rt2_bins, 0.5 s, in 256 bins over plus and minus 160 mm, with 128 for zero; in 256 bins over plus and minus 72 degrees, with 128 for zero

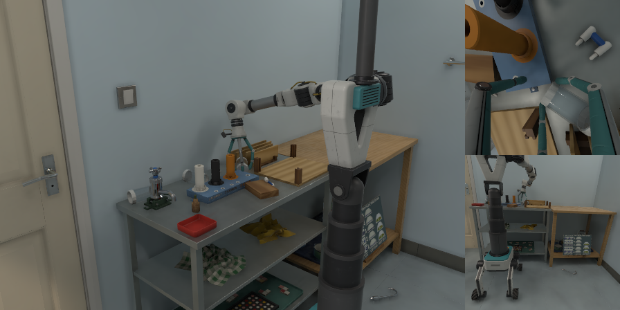R 642 -167 854, -27 12 -95, 66 -70 -28, 69, tips 0 -46 200, 34 19 200, -33 19 200. Base. Camera -604 1181 1506, 66 -68 -30, -72 -69 -1

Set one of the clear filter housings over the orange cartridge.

0 128 130 146 128 127 131 176 128 128 128 127 128 128 129 128 128 128 128 128
